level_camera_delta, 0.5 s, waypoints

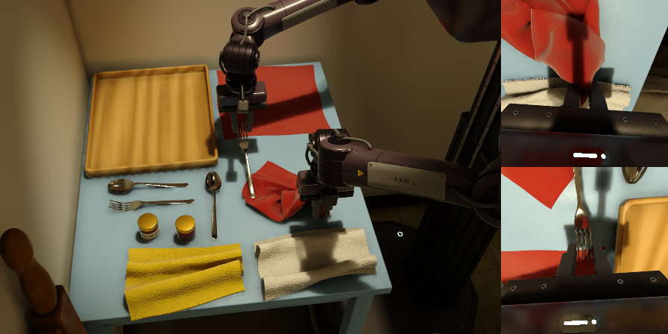R -20 962 971, 0 100 0, -99 0 -14, 24. L 154 987 734, 0 100 0, 99 0 12, 12. Base. Camera 1039, 0 75 66, 100 0 0

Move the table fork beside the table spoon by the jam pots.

R477515435500503500497 L500500500500500500496 B500500500
